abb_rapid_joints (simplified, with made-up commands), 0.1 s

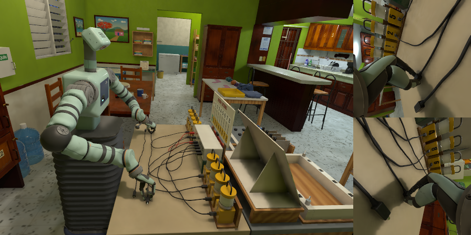R joints 2 82 -38 115 26 -60 75, 362 -478 15, 0 -42 -91, 100 1 0, 2, tips 13 28 104, 13 49 105, 5 37 58. L joints 30 39 -64 122 45 -133 112, 358 185 16, -1 43 -90, -100 -2 0, 2, tips 13 -28 104, 14 -49 105, 6 -36 58. Torso joints 304. Base. Camera 390 -1160 676, 10 92 -37, 99 -8 6
T_ROB_R: MoveAbsJ [2.2,81.5,-38.0,114.8,25.7,-60.2,74.9], v10, fine, tool0;
T_ROB_R: g_MoveTo 2.1;
T_ROB_R: Set_thumb [12.9,28.1,104.0];
T_ROB_R: Set_index [13.3,49.1,105.0];
T_ROB_R: Set_middle [5.2,36.5,58.2];
T_ROB_L: MoveAbsJ [29.8,39.0,-64.4,122.1,45.2,-133.0,111.7], v10, fine, tool0;
T_ROB_L: g_MoveTo 1.9;
T_ROB_L: Set_thumb [12.9,-27.9,104.3];
T_ROB_L: Set_index [14.2,-48.5,105.5];
T_ROB_L: Set_middle [5.7,-36.3,57.9];
Set_torso [303.6];
Set_base [0.0,0.0,0.0];

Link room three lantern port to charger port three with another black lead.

T_ROB_R: MoveAbsJ [1.5,83.9,-36.9,117.0,27.0,-60.7,75.7], v100, fine, tool0;
T_ROB_R: g_MoveTo 0.2;
T_ROB_R: Set_thumb [13.9,37.6,101.2];
T_ROB_R: Set_index [14.4,40.9,101.8];
T_ROB_R: Set_middle [5.2,36.5,56.5];
T_ROB_L: MoveAbsJ [28.9,38.7,-62.4,124.4,47.1,-136.2,111.6], v100, fine, tool0;
T_ROB_L: g_MoveTo 0.0;
T_ROB_L: Set_thumb [13.9,-38.4,101.0];
T_ROB_L: Set_index [15.5,-38.7,102.1];
T_ROB_L: Set_middle [5.7,-36.3,56.8];
Set_base [-0.1,0.0,0.0];
